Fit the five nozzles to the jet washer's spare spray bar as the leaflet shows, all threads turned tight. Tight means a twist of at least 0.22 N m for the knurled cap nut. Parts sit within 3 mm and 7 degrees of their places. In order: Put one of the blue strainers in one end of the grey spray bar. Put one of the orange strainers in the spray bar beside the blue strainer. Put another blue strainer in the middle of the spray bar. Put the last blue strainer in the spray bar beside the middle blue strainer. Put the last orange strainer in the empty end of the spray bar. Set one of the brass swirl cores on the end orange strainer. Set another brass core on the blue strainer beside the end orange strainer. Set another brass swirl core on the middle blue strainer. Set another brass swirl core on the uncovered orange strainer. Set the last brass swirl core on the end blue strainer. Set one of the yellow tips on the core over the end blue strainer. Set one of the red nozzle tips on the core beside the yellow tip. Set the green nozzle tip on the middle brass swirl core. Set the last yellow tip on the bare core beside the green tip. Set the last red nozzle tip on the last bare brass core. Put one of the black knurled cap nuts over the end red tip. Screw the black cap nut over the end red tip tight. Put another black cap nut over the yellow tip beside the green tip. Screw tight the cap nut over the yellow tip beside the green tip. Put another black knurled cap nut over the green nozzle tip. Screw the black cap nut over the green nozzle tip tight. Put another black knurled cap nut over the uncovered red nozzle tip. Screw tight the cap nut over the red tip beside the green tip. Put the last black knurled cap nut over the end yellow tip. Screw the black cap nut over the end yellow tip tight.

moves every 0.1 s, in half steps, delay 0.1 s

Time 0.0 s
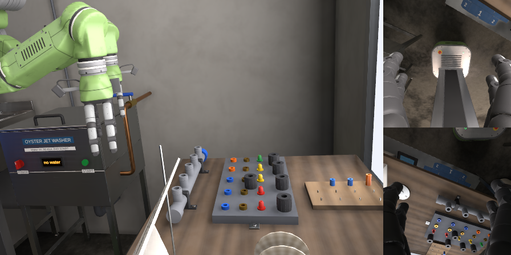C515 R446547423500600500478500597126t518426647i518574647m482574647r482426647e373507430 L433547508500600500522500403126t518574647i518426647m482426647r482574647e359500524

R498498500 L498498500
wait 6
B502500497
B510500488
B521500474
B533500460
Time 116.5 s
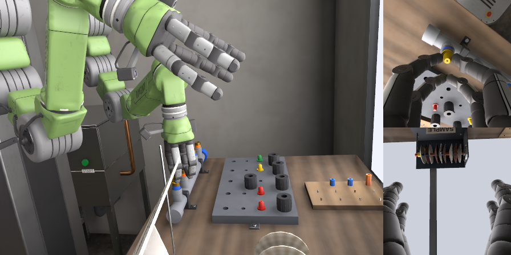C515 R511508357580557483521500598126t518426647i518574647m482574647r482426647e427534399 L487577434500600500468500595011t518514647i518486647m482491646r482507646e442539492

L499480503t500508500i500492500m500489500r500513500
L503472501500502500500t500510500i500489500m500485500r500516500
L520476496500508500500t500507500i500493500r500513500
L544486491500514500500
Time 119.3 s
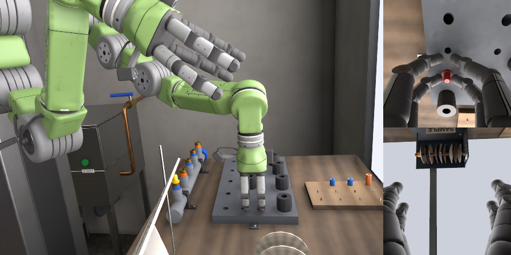C515 R511508357580557483521500598126t518426647i518574647m482574647r482426647e427534399 L529596423500600500520500598005t518509646i518488646m482486646r482514646e472520474

Lt500495500i500505500m500499500r500501500
Li500505500m500499500
Lt500499499i500502499m500503499r500497499
Lt500498498i500505497m500507498r500493498
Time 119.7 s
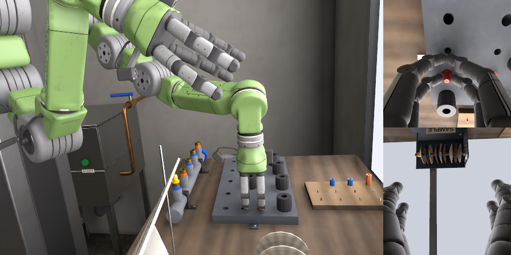C515 R511509357580557483521500598126t518426647i518574647m482574647r482426647e427534399 L529596423500600500520500598000t518506647i518492647m482487646r482513646e472520474

Lt500497498i500505497m500507498r500493498
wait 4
L499494503
L499490503
L499486503
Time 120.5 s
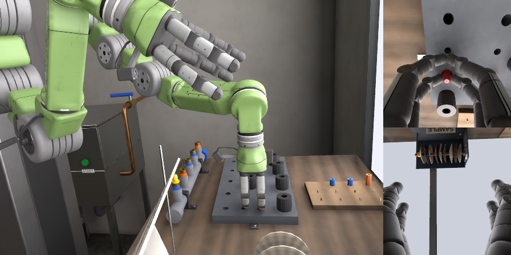C515 R511509357580557483521500598126t518426647i518574647m482574647r482426647e427534399 L529595423500600500520500598000t518506646i518493646m482488646r482512646e472520474

L497482503
L497474503
L495464504
L488452509
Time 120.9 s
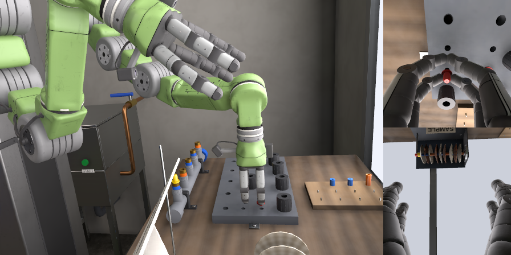C515 R511509357580557483521500598126t518426647i518574647m482574647r482426647e427534399 L529590423500600500520500598000t518506646i518493646m482488646r482512646e471521475

L476446516
L451446530
L429448543
L410458557
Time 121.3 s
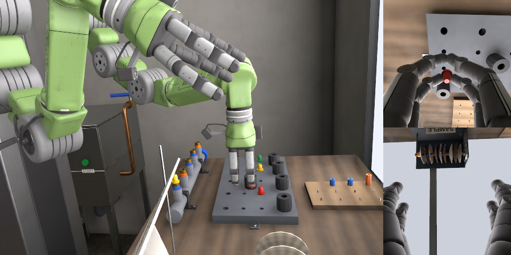C515 R511509357580557483521500598126t518426647i518574647m482574647r482426647e427534399 L520579429500600499520501598000t518506646i518493646m482488646r482512646e463528481

L400468563
L394480565
L396486564
L405492559
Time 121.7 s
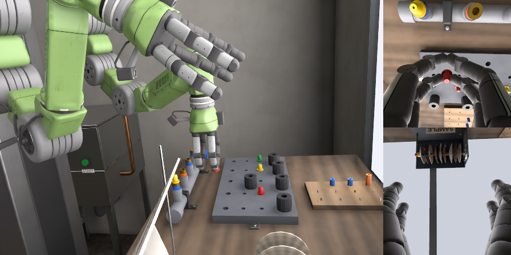C515 R511508357580557483521500598126t518426647i518574647m482574647r482426647e427534399 L499574442501600499520501598000t518506646i518493646m482488646r482512646e446537494

L415496552
L431502544
L448504533
L466506522t500498499i500503498
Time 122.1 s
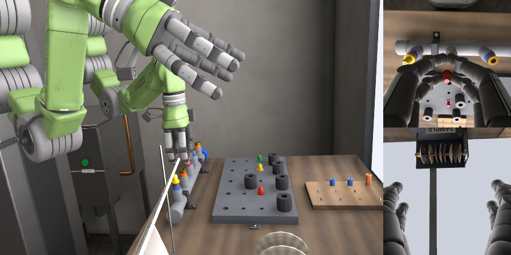C515 R511508357580557483521500598126t518426647i518574647m482574647r482426647e427534399 L485573450501600499520501598000t518506646i518493646m482488646r482512646e437538503

L479506512i500503499
hold
L497500503
hold
hold
